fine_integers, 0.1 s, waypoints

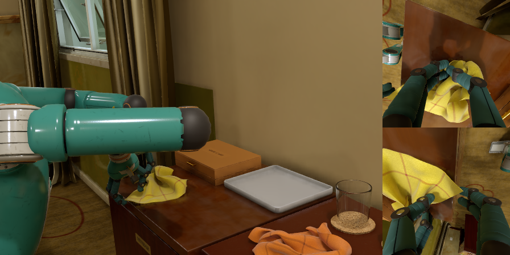R 384 40 24, 24 34 -91, -97 0 -26, 44, tips 0 -31 145, 12 30 147, -12 30 147. L 465 136 18, 0 1 -100, 96 27 0, 0, tips 0 8 145, 12 -3 147, -12 -2 146. Base. Camera -37 -1070 520, 48 84 -26, 86 -51 -7
38354,4008,2428,-19687,18734,828,4449,0,-3133,14543,1152,3009,14662,-1151,3042,14676,46474,13557,1805,-18986,-24953,-75,0,0,828,14517,1151,-282,14682,-1151,-245,14632,0,0,0

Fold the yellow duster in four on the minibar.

38376,4013,2488,-19686,18731,825,3808,0,-2633,14543,1152,2509,14662,-1151,2543,14676,46418,13554,1551,-18963,-24917,-42,0,0,-2139,12567,1152,2027,13284,-1152,1980,13284,49,26,-1
